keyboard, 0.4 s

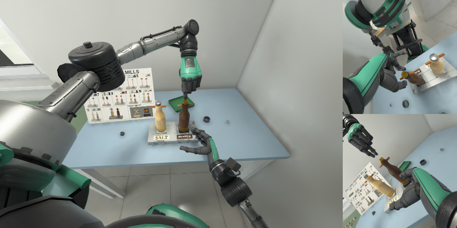R 62 408 269, -84 15 52, 52 1 85, 90, tips 15 -5 124, 21 100 126, 4 99 125, -12 100 122, -28 99 105. L 48 274 404, -1 100 0, -4 0 100, 25, tips 15 -19 124, 15 -75 126, 6 -44 74, -10 -40 66, -22 -39 60. Base. Head 21 40. Camera 531, -2 70 72, 100 3 0

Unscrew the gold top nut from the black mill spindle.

R> d38 f4 w11 k1 e10 x1 L> x1
